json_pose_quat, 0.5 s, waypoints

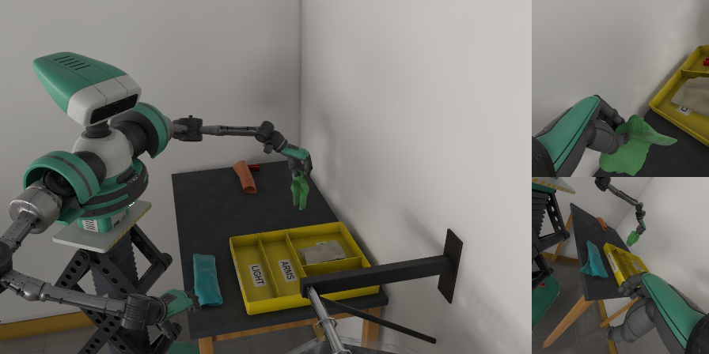R 382 -295 145, 3 26 -97, 14 95 26, 68, tips 15 5 125, 21 88 125, 4 89 126, -13 89 122, -27 89 109. L 519 454 198, 19 4 -98, -96 -20 -20, 1, tips 15 -34 125, 21 -50 125, 3 -50 126, -13 -47 122, -27 -48 110. Base. Camera 923 -1144 1069, -29 84 -47, 95 31 -3
{"right": {"position": [0.382, -0.295, 0.145], "rotation": [0.007, 0.071, 0.989, 0.132], "gripper": 0.068, "thumb": [0.015, 0.005, 0.125], "index": [0.021, 0.088, 0.125], "middle": [0.004, 0.089, 0.126], "ring": [-0.013, 0.089, 0.122], "little": [-0.027, 0.089, 0.109]}, "left": {"position": [0.519, 0.454, 0.198], "rotation": [0.077, -0.771, 0.629, -0.062], "gripper": 0.001, "thumb": [0.015, -0.034, 0.125], "index": [0.021, -0.050, 0.125], "middle": [0.003, -0.050, 0.126], "ring": [-0.013, -0.047, 0.122], "little": [-0.027, -0.048, 0.110]}, "base": [0.000, 0.000, 0.000]}

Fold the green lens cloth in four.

{"right": {"position": [0.381, -0.295, 0.145], "thumb": [0.015, 0.005, 0.124], "ring": [-0.013, 0.088, 0.122], "little": [-0.028, 0.091, 0.109]}, "left": {"position": [0.471, 0.510, 0.177], "rotation": [0.084, -0.799, 0.592, -0.062], "gripper": 0.000, "thumb": [0.017, -0.049, 0.120], "index": [0.020, -0.042, 0.122], "middle": [0.004, -0.047, 0.123]}}
